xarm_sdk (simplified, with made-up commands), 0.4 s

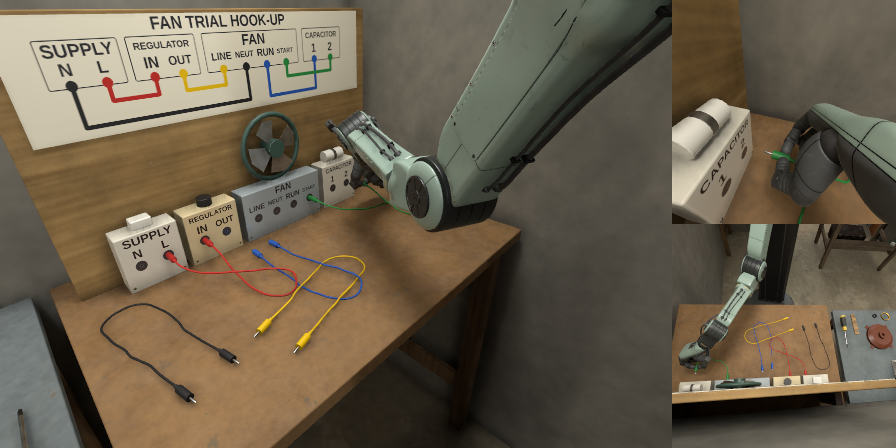R 747 -245 63, 45 4 -89, 7 -100 -1, 0, tips 23 42 129, 26 66 131, 8 54 76, -13 52 67. Base. Camera -18 317 465, 75 -46 -48, -54 -84 -4
arm.set_servo_cartesian([747.1, -245.2, 62.9, -179.6, -26.6, 4.0])
arm.set_gripper_position(0)
arm.move_thumb(23.5, 41.8, 129.0)
arm.move_index(25.5, 66.5, 130.7)
arm.move_middle(8.3, 54.1, 75.8)
arm.move_ring(-13.4, 51.6, 67.0)
base.move(0.0, 0.0, 0.0)

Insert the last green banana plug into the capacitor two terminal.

arm.set_servo_cartesian([759.1, -243.9, 59.8, -179.6, -26.5, 3.1])
arm.move_thumb(24.0, 47.2, 125.9)
arm.move_index(25.5, 62.0, 128.7)
arm.move_middle(8.3, 53.5, 76.0)
arm.move_ring(-13.3, 50.9, 67.5)
